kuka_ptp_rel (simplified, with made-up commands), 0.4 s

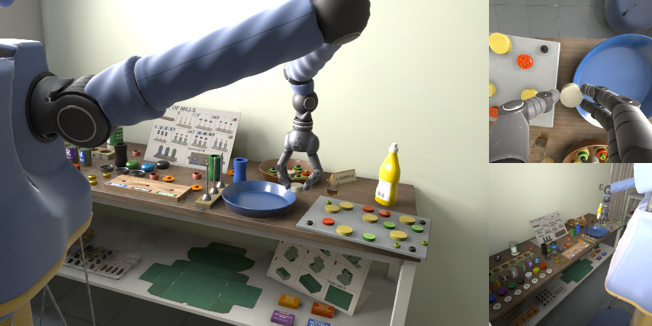R joints 14 116 -29 116 -67 17 35, 455 -724 104, 0 0 -100, 26 96 0, 35, tips 0 -30 177, 15 27 178, -15 28 178. Torso joints 549. Base. Camera -792 -680 577, 94 10 -32, 12 -99 5

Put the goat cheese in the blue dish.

PTP_REL {A1 -8.66, A2 -3.83, A3 13.61, A4 5.63, A5 -3.84, A6 -2.77, A7 8.23}
GRIP(20.9)
